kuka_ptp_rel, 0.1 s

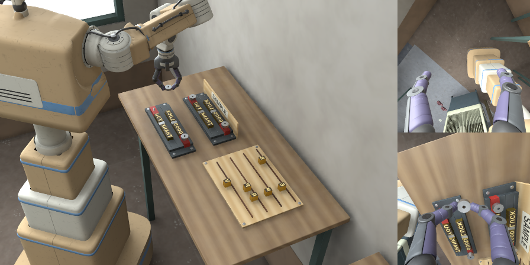R joints 101 37 -125 105 -60 0 -138, 374 -296 76, 1 0 -100, 40 -92 0, 20, tips 0 -18 145, 0 18 146. L joints 135 41 -122 117 -74 28 -109, 346 299 276, 0 0 -100, 0 -100 0, 126, tips 0 75 146, 0 -74 147. Torso joints 549. Base. Camera -1051 -837 1239, 70 21 -68, 28 -96 0

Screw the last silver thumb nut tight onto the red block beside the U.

R: PTP_REL {A1 0.29, A2 -0.04, A3 -0.58, A4 4.44, A5 0.14, A6 -2.17, A7 -5.43}
R: GRIP(4.7)
